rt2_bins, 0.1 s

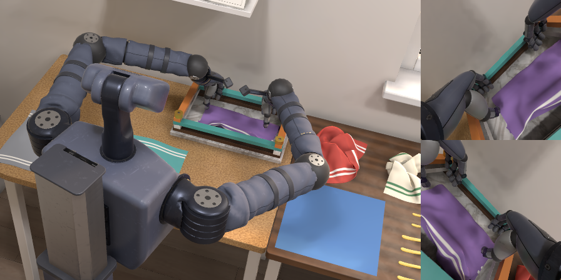R 688 -91 843, 0 0 -100, 88 47 0, 46, tips 15 16 124, 21 77 125, 4 77 125, -13 78 122, -27 79 109. L 652 90 846, 0 0 -100, -100 -4 0, 46, tips 14 -16 124, 21 -77 125, 4 -77 125, -12 -78 122, -27 -80 109. Base. Camera -729 -630 2144, 65 33 -69, 52 -85 8

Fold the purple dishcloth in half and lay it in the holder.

0 128 128 123 128 128 128 133 128 128 128 128 128 128 128 128 128 128 128 128 128 128 128 128 128 123 128 128 128 134 128 128 128 128 128 128 128 128 128 128 128 128 128 128 128 128 128 128
